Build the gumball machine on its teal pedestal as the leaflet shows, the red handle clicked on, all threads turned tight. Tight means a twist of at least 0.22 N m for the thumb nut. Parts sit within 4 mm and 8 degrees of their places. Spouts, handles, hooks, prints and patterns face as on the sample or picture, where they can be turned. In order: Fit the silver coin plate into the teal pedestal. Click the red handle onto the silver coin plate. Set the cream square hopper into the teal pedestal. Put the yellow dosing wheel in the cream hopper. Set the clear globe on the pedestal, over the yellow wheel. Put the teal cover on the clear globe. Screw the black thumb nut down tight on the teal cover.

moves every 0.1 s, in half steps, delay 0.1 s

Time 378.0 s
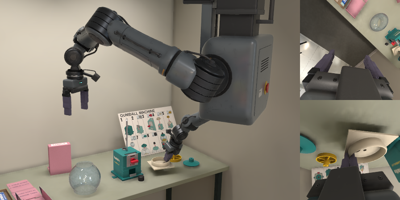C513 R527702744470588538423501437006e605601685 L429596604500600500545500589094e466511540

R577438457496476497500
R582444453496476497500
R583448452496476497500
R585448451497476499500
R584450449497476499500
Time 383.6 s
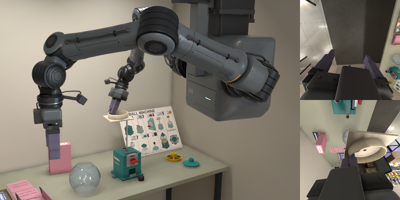C513 R452626712468588465572499430006e493506687 L433597496500600500467500594094e505511478

R534510582497484504500
R532520560497488504500
R524522539499492503500
R515514522500496500500
R507506510500498500500
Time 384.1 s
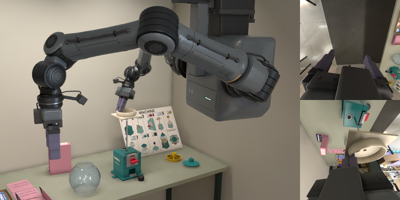C513 R460630729470587460580500440006e501520698 L433597496500600500467500594094e505511478

R502502504
hold
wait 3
R498500501
R498504501
R498508501502500499500
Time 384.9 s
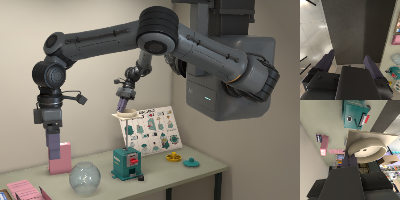C513 R461631729470587460580500440006e502521699 L433597496500600500467500594094e505511478

R500512500502502499500
R500514500
R500514500
R498508501
R498504501
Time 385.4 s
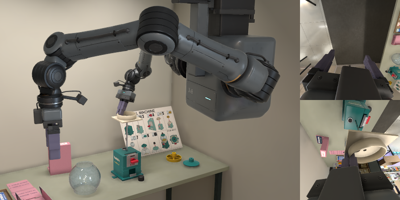C513 R460634729470587461580501440006e501523700 L433597496500600500467500594094e505511478

hold
hold
hold
R501504502
R501514502
R500538500
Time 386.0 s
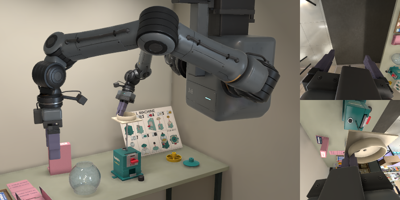C513 R460635729470587461580500439006e501524700 L433597496500600500467500594094e505511478

R500564500
R500588500502500499500
R501596502
R500598500
R500598500
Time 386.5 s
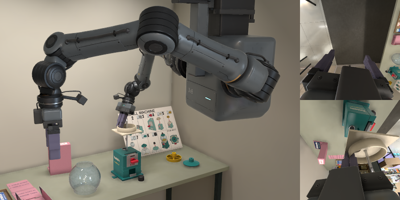C513 R460654729470587461580500440006e503539703 L433597496500600500467500594094e505511478

R500590500
R502576499
R500552500
R500530500
R499514503
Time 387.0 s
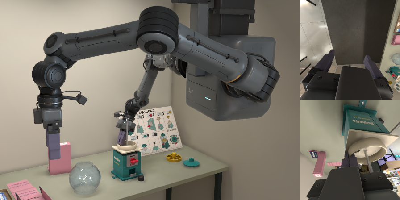C513 R461677729470587461580500440006e508559705 L433597496500600500467500594094e505511478

hold
hold
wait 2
R500500500500500500534
R500502500
hold
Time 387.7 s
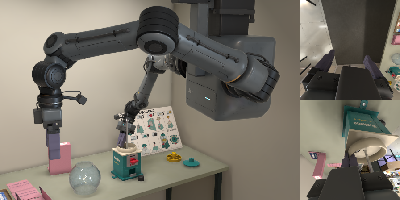C513 R460679729470587462580501440006e509561705 L433597496500600500467500594094e505511478

R500500500
R500498500
R502492504
R507482510
R517472516
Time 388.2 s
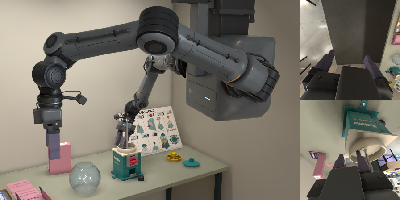C513 R461678730470587462580501440040e509561705 L433597496500600500467500594094e505511478

R533466526502500499500
R552466537505500497500
R574480546509498496500
R592500551514496493500
R606524552523496488500
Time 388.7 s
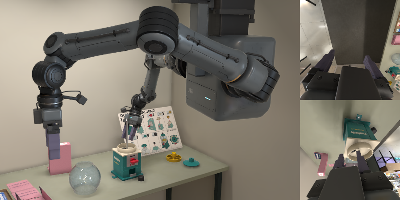C513 R472671738472590465580502440040e509555706 L433596496500600500467500594094e505511478

R610538555531496487500
R612546556538494481500
R612550556544492476500
R608552556549490473500
R603552556553490472500
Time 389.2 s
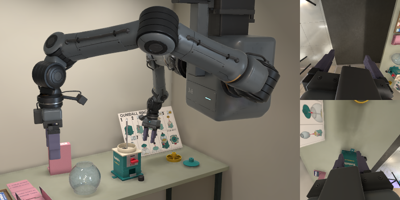C513 R503681753488599494584506446040e510553706 L433597496500600500467500594094e505511478

R596550555554492469500
R587548553553492467500
R574544550551490468500
R564540544548492470500
R548534534537496475500
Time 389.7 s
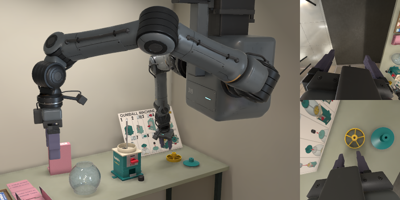C513 R529694768515590541590505457040e514563706 L433597496500600500467500594094e505511478

R529526523525496483500
R514516515515498490500
R505508506
R501502502502500499500
hold
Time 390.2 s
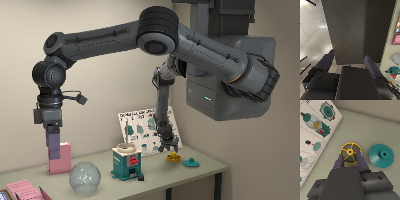C513 R537700773526577559592500460040e519577703 L433597496500600500467500594094e505511478

hold
hold
hold
R499504503
R501508506
R505518511
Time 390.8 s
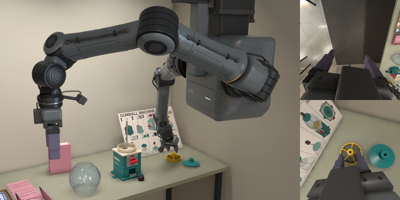C513 R537701774526577559592500460040e519577703 L433597496500600500467500594094e505511478

R509528518
R510532520
R508528521
R505518515
R504508507
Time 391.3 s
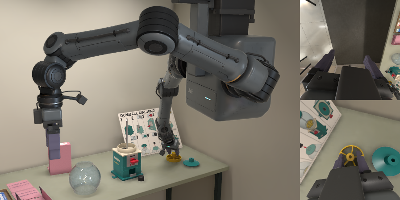C513 R539708779526577559592500460040e523589698 L433597496500600500467500594094e505511478

R502502504
hold
hold
R500502500500500500460
hold
hold
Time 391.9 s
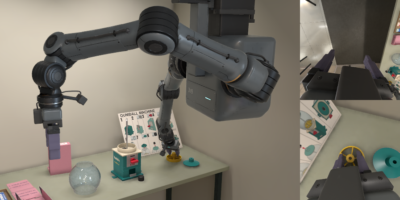C513 R539708780526577559592500460040e524592696 L433597496500600500467500594094e505511478

hold
hold
hold
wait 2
R500498500
R499494498
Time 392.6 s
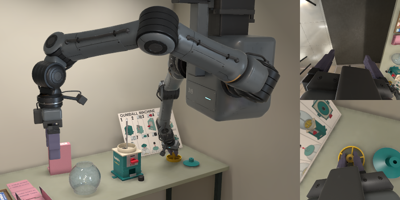C513 R539709779526577559592500460023e524592696 L433597496500600500467500594094e505511478

R496482497498506505500
R493470495497512508500
R487456487495520516500
R480446474489532523500
R472440465487542529500
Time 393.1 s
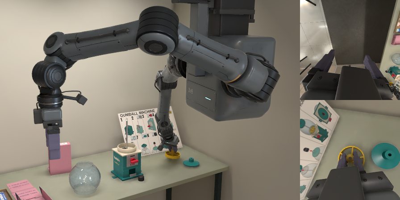C513 R537701777525581554586507449023e521581702 L433597496500600500467500594094e505511478

R464442455486548531500
R461446448484552530500
R460448446483554529500
R456448446481558525500
R454450443482558522500
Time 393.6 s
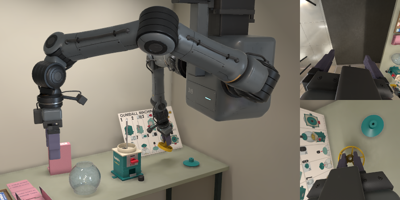C513 R527685764521593531549518415023e510556706 L433597496500600500467500594094e505511478

R454452443482558518500
R456454442481558516500
R456456443482556513500
R458458447483550511500
R466468459486538507500
